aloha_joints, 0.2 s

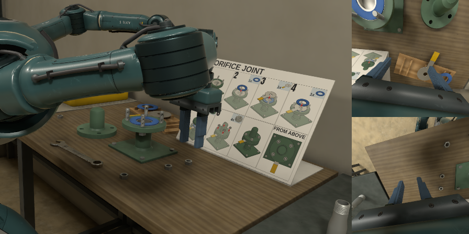R joints 113 50 -103 112 -75 89 -140, 416 -207 140, 0 0 -100, -34 94 -1, 34. L joints 113 45 -106 88 -74 91 -127, 504 252 154, 0 0 -100, -21 98 0, 97. Torso joints 291. Base. Camera 53 -894 412, 41 87 -28, 91 -40 8
[1.966, 0.789, -1.844, 1.543, -1.292, 1.591, -2.210, 0.88, 1.978, 0.877, -1.801, 1.950, -1.304, 1.561, -2.443, 0.31, 0.291, 0.000, 0.000, 0.000]

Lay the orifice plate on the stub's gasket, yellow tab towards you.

[1.919, 0.812, -1.846, 1.415, -1.330, 1.584, -2.392, 0.88, 1.978, 0.877, -1.801, 1.949, -1.305, 1.561, -2.444, 0.31, 0.291, 0.000, 0.000, 0.000]
